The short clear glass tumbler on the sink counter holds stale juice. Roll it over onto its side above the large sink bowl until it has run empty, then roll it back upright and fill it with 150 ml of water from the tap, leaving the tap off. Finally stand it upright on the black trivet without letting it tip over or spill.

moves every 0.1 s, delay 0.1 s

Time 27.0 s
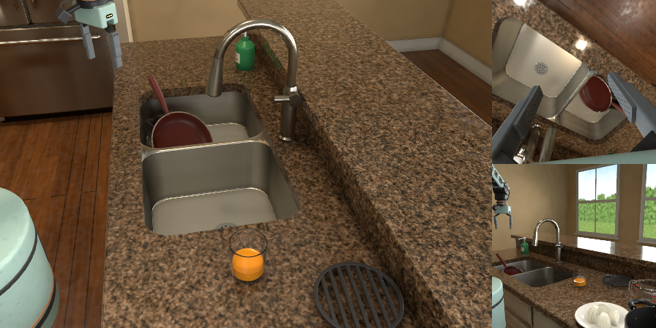C537 R419608494500600500416500555080e368515422

hold
R501501498499499500500
R503503496498499500500
R507507490496497500500
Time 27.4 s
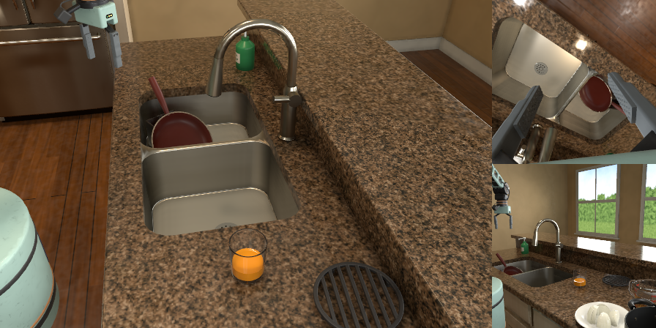C537 R419608493500600499416500554080e368515422

R513511484493494499500
R519517476489491499500
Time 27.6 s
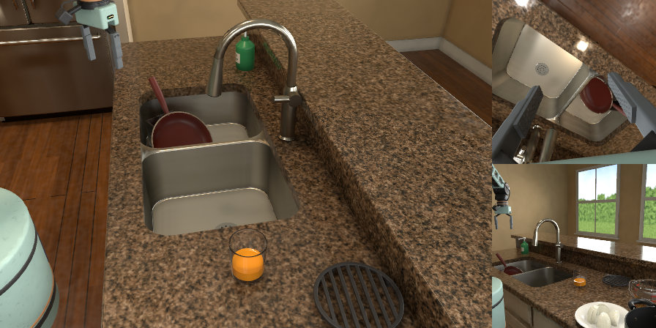C537 R420609492500600498415501553080e369515423

R525522470485488499500
R529526465482487499500
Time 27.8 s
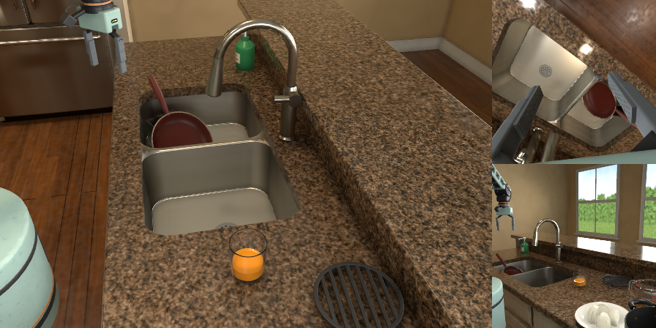C537 R424613487501599489412506547080e371516425

R533528462481486499500
R534528460480485499500
